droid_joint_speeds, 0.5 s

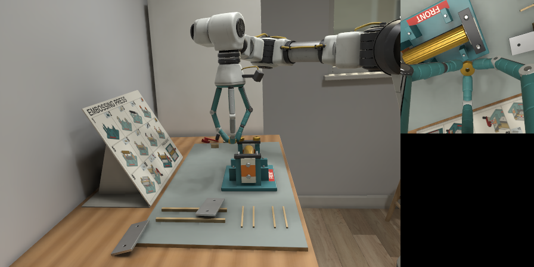R joints 96 55 -78 111 -86 101 -150, 463 -192 146, 0 0 -100, 89 45 1, 16, tips 0 -14 199, 13 8 198, -12 8 199. Torso joints 276. Base. Camera 556 721 379, -1 -97 -23, -100 2 -6

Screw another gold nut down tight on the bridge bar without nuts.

[-0.05, -0.07, 0.00, 0.05, -0.04, -0.03, -0.26, 0.99, 0.000, 0.000, 0.000, 0.000, 0.000, 0.000, 0.000, 0.000, 0.000, 0.000, 0.000, 0.000, 0.000]
